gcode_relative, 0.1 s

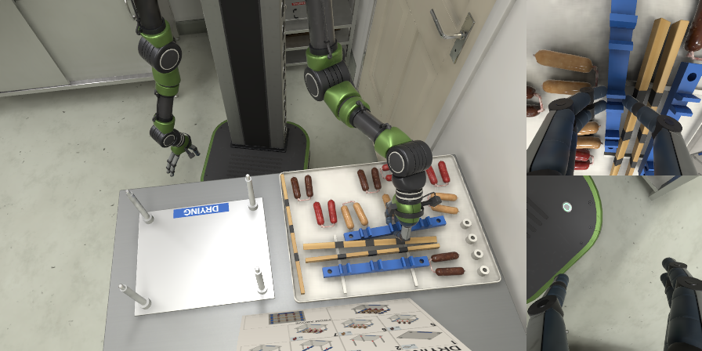R 146 -272 412, 14 -10 -99, 81 -57 17, 126, tips 0 -75 146, 12 74 147, -12 74 147. L 508 502 817, 0 0 -100, 96 27 0, 20, tips 0 20 146, 12 -18 147, -12 -17 148. Base. Camera 959 277 1820, -49 -13 -87, -15 99 -6

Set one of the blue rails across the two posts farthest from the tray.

T2 G91 G1 X-0.2 Y0.1 Z0.7 A0.0 B0.0 C0.0 S2.6
T2 M100 (thumb) 0.0 -5.7 -2.1
T2 M100 (index) 0.0 3.8 -1.6
T2 M100 (middle) 0.0 3.9 -1.1
